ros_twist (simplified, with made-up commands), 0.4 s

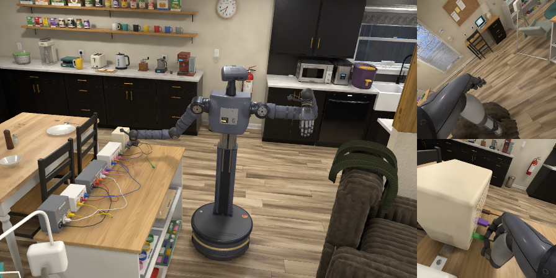R -10 -785 31, -4 -39 -92, -100 9 0, 0, tips 16 37 107, 19 53 108, 7 45 62, -10 43 56, -22 42 50. L 410 455 471, 0 0 -100, -100 0 0, 96, tips 15 12 123, 21 -106 124, 4 -106 125, -13 -107 122, -28 -104 102. Base. Camera 2222 89 1198, -90 -10 -42, -12 99 4

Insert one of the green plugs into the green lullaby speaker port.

right_twist: {linear: {x: -0.002, y: 0.022, z: -0.002}, angular: {x: 0.00, y: 0.00, z: 0.00}}
right_gripper: {position: 0.000}
right_thumb: {thumb_x: 0.000, thumb_y: 0.000, thumb_z: 0.000}
right_index: {index_x: -0.001, index_y: 0.001, index_z: 0.003}
right_middle: {middle_x: 0.000, middle_y: 0.000, middle_z: 0.000}
right_ring: {ring_x: 0.000, ring_y: 0.000, ring_z: 0.000}
right_little: {little_x: 0.000, little_y: 0.000, little_z: 0.000}
left_twist: {linear: {x: 0.000, y: -0.001, z: 0.000}, angular: {x: 0.00, y: 0.00, z: 0.00}}
left_gripper: {position: 0.096}
left_thumb: {thumb_x: 0.000, thumb_y: 0.000, thumb_z: 0.000}
left_index: {index_x: 0.000, index_y: 0.000, index_z: 0.000}
left_middle: {middle_x: 0.000, middle_y: 0.000, middle_z: 0.000}
left_ring: {ring_x: 0.000, ring_y: 0.000, ring_z: 0.000}
left_little: {little_x: 0.000, little_y: 0.000, little_z: 0.000}
cmd_vel: {linear: {x: 0.000, y: 0.000}, angular: {z: 0.000}}
